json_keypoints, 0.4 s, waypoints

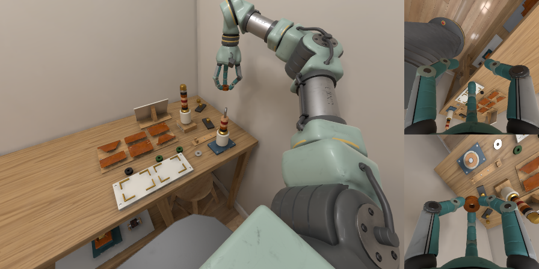R 507 -514 282, 0 0 -100, 94 34 0, 26, tips 0 -23 146, 20 11 146, -16 9 146. L 282 277 302, -1 1 -100, 50 87 0, 55, tips 0 36 146, 31 -18 146, -31 -17 146. Base. Head -39 42. Camera 95 -58 556, 58 -46 -67, -63 -78 0
{"right": {"points": [507.9, -514.2, 402.0, 485.5, -522.1, 282.1, 529.2, -506.2, 281.9], "thumb": [0.0, -22.5, 145.7], "index": [20.0, 10.6, 145.8], "middle": [-16.2, 9.2, 145.9]}, "left": {"points": [282.8, 275.9, 421.7, 300.7, 309.4, 301.8, 263.2, 244.2, 301.5], "thumb": [0.0, 35.7, 146.2], "index": [30.7, -18.0, 146.3], "middle": [-31.0, -17.2, 146.0]}, "base": [0.0, 0.0, 0.000], "head": [-0.676, 0.729]}

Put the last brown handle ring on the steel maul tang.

{"right": {"points": [502.7, -508.7, 407.0, 487.8, -514.5, 287.0, 517.7, -503.5, 287.0], "thumb": [1.0, -12.5, 141.7], "index": [8.6, 3.3, 140.7], "middle": [-7.6, 3.3, 141.7]}, "left": {"points": [277.4, 281.7, 421.7, 295.9, 314.6, 301.8, 258.6, 249.5, 301.6], "thumb": [0.0, 35.8, 146.2], "index": [30.8, -18.1, 146.2], "middle": [-31.1, -17.3, 146.0]}, "base": [-0.8, 0.7, 0.000]}
